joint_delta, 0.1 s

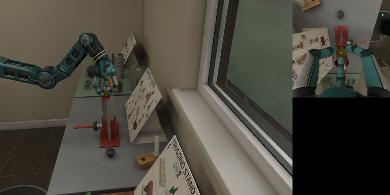R joints 26 68 70 -15 -100 -164, 605 -283 290, 0 0 -100, -65 76 0, 26, tips 0 -21 153, 19 11 153, -19 11 153. Torso joints 628. Base. Camera 328 -1261 766, 40 80 -45, 90 -44 1

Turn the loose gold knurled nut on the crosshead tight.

R500500501500499500482t500526486i471483480m529483480 B500500500
